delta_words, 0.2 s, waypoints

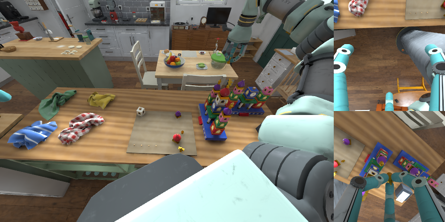R 330 265 586, 5 99 9, 100 -6 4, 8, tips 0 -10 144, 11 7 145, -11 7 145. L -384 139 120, 0 100 0, 90 0 44, 142, tips 0 82 147, 71 -41 147, -71 -41 147. Base. Head -26 49. Camera 671, 0 76 65, 100 0 0

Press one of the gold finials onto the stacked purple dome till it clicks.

R right 56 down 26 away 7 cw 4 open 40t500535471i458475449m543476450 L away 1 B500500500 E501500
